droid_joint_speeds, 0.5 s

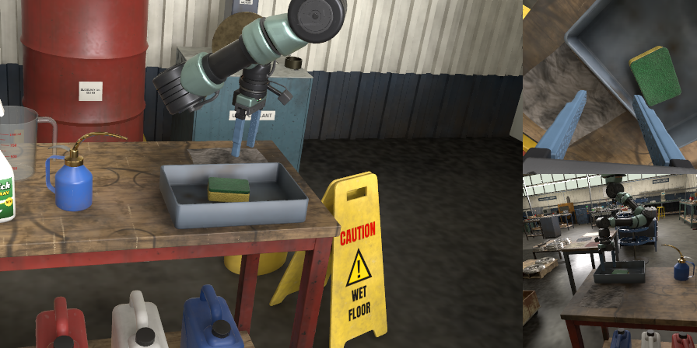R joints -63 53 98 114 -49 -97 -95, 415 -17 106, 6 3 -100, -70 71 -2, 63. Torso joints 730. Camera -1005 468 731, 85 -32 -42, -30 -95 12

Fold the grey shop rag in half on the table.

[0.78, 0.24, -0.13, -0.70, -0.06, 0.48, 1.03, 0.21, 0.001]
